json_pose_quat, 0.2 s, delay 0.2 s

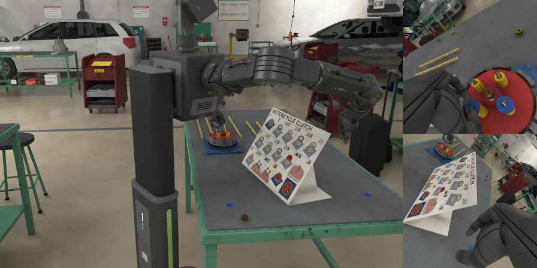R 305 -521 1138, 0 0 -100, 64 77 0, 15, tips 13 20 104, 13 58 105, 5 36 62, -8 34 55, -18 33 50. L 429 284 951, -10 -10 -99, -99 8 9, 9, tips 14 -24 91, 15 -53 91, 5 -38 53, -8 -35 48, -18 -35 43. Base. Camera -693 -1126 1504, 56 77 -31, 81 -59 0
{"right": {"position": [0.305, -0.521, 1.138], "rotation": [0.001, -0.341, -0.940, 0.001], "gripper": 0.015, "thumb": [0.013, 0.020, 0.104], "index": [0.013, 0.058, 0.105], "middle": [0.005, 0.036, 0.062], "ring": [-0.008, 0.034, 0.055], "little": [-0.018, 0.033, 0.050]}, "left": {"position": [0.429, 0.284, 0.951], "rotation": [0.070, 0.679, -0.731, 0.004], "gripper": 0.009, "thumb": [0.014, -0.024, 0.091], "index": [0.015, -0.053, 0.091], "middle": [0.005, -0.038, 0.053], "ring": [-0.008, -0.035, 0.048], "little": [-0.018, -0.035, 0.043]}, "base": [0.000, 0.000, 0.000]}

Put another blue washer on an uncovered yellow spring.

{"left": {"position": [0.429, 0.284, 0.943], "gripper": 0.000, "thumb": [0.014, -0.030, 0.088], "index": [0.016, -0.048, 0.088], "ring": [-0.008, -0.035, 0.047], "little": [-0.018, -0.034, 0.044]}}
